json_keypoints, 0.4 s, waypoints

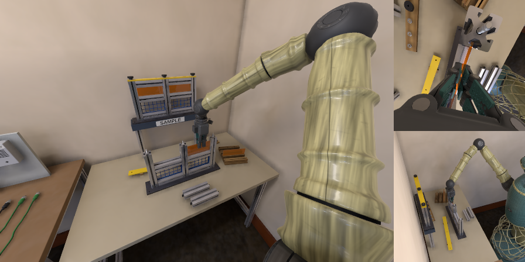R 662 -396 219, -1 0 -100, -99 12 1, 5. Base. Head -31 30. Camera 128 -47 678, 74 -44 -50, -51 -86 0
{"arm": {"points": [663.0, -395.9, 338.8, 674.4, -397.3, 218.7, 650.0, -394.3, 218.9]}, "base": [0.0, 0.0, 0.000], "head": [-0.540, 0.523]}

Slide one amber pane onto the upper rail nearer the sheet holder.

{"arm": {"points": [663.2, -396.1, 334.7, 672.7, -397.1, 214.6, 652.5, -394.6, 214.7]}}
